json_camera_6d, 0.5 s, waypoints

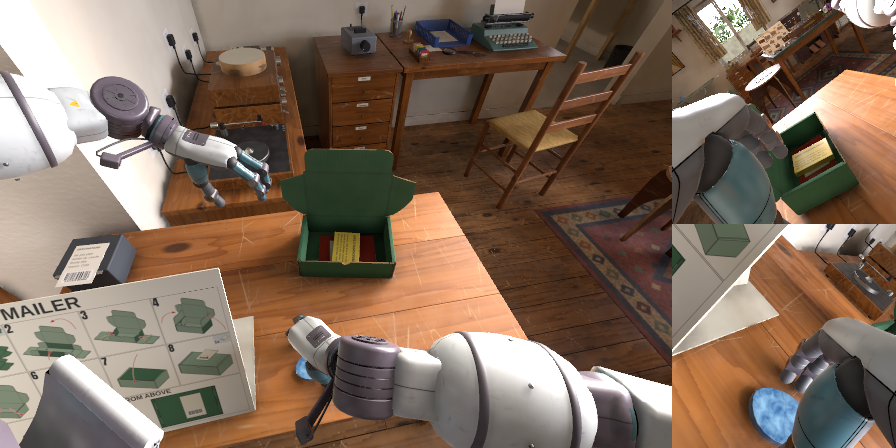R -46 278 605, 0 66 75, -59 -61 53, 79, tips 21 7 153, 30 107 155, 6 107 154. L -209 -61 646, 26 64 72, -97 17 20, 82, tips 22 -6 153, 30 -109 155, 6 -109 155. Base. Head 29 49. Camera 1437, 0 -66 -75
{"right": {"position": [-0.046, 0.278, 0.605], "rotation": [-0.809, 0.442, -0.388, -0.588, -0.610, 0.531], "gripper": 0.079, "thumb": [0.021, 0.007, 0.153], "index": [0.030, 0.107, 0.155], "middle": [0.006, 0.107, 0.154]}, "left": {"position": [-0.209, -0.061, 0.646], "rotation": [-0.003, 0.748, -0.663, -0.966, 0.169, 0.195], "gripper": 0.082, "thumb": [0.022, -0.006, 0.153], "index": [0.030, -0.109, 0.155], "middle": [0.006, -0.109, 0.155]}, "base": [0.000, 0.000, 0.000], "head": [0.498, 0.846]}

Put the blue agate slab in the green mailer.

{"right": {"position": [-0.046, 0.281, 0.608], "rotation": [-0.803, 0.449, -0.391, -0.595, -0.614, 0.518], "gripper": 0.049, "thumb": [0.022, 0.022, 0.153], "index": [0.030, 0.090, 0.155], "middle": [0.006, 0.090, 0.154]}, "left": {"position": [-0.209, -0.062, 0.646], "rotation": [-0.003, 0.748, -0.663, -0.966, 0.169, 0.196], "gripper": 0.082, "thumb": [0.022, -0.007, 0.153], "index": [0.030, -0.109, 0.154], "middle": [0.006, -0.108, 0.155]}, "base": [0.000, 0.000, 0.001], "head": [0.496, 0.844]}
